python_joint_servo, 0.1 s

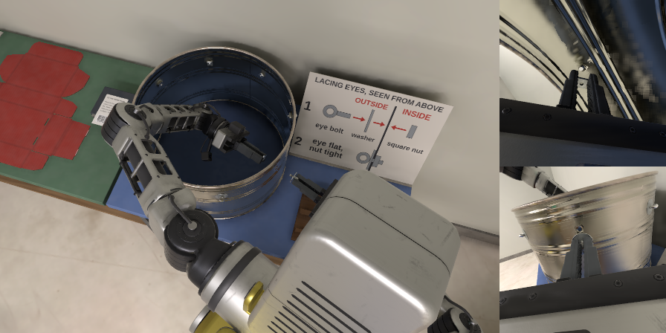R joints 49 16 -88 83 0 28 -130, 365 179 197, -5 100 8, 100 5 0, 6. L joints 75 73 -123 79 11 85 87, 352 298 201, 5 -100 0, 71 3 -70, 15. Torso joints 475. Base. Camera -7 46 1117, 32 25 -91, 64 -77 1
right.servo_j([0.861, 0.283, -1.538, 1.457, -0.005, 0.489, -2.264])
right.gripper.move(0.006)
left.servo_j([1.305, 1.282, -2.141, 1.386, 0.188, 1.480, 1.519])
left.gripper.move(0.015)
torso.move(0.475)
base.move(0.000, 0.000, 0.000)

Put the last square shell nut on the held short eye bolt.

right.servo_j([0.911, 0.235, -1.576, 1.483, -0.020, 0.368, -2.218])
right.gripper.move(0.000)
left.servo_j([1.306, 1.277, -2.132, 1.445, 0.181, 1.424, 1.518])
left.gripper.move(0.000)
